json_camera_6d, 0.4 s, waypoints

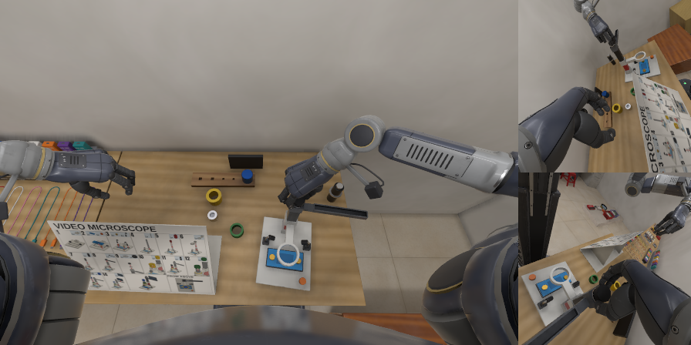R 104 70 600, 0 48 88, -94 31 -17, 30, tips 14 23 124, 24 69 125, 6 68 125, -10 41 59, -22 41 54. L -331 44 530, 0 49 87, -93 32 -18, 34, tips 15 -22 124, 24 -71 126, 6 -71 125, -10 -40 66, -21 -39 60. Base. Head 0 60. Camera 854, 0 -49 -87
{"right": {"position": [0.104, 0.070, 0.600], "rotation": [0.352, 0.822, -0.447, -0.936, 0.308, -0.171], "gripper": 0.030, "thumb": [0.014, 0.023, 0.124], "index": [0.024, 0.069, 0.125], "middle": [0.006, 0.068, 0.125], "ring": [-0.010, 0.041, 0.059], "little": [-0.022, 0.041, 0.054]}, "left": {"position": [-0.331, 0.044, 0.530], "rotation": [0.361, 0.811, -0.461, -0.932, 0.316, -0.175], "gripper": 0.034, "thumb": [0.015, -0.022, 0.124], "index": [0.024, -0.071, 0.126], "middle": [0.006, -0.071, 0.125], "ring": [-0.010, -0.040, 0.066], "little": [-0.021, -0.039, 0.060]}, "base": [0.000, 0.000, 0.000], "head": [0.001, 1.052]}

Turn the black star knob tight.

{"right": {"position": [0.106, 0.072, 0.599], "rotation": [0.063, 0.877, -0.477, -0.998, 0.053, -0.035], "gripper": 0.013, "thumb": [0.018, 0.050, 0.116], "index": [0.022, 0.056, 0.122], "middle": [0.005, 0.053, 0.120], "ring": [-0.010, 0.043, 0.057], "little": [-0.022, 0.042, 0.052]}, "left": {"position": [-0.330, 0.045, 0.530], "rotation": [0.364, 0.812, -0.456, -0.931, 0.316, -0.180], "gripper": 0.034, "thumb": [0.014, -0.022, 0.125], "index": [0.024, -0.071, 0.126], "middle": [0.006, -0.072, 0.125], "ring": [-0.010, -0.040, 0.066], "little": [-0.021, -0.039, 0.060]}, "base": [0.000, 0.000, 0.000], "head": [0.002, 1.051]}
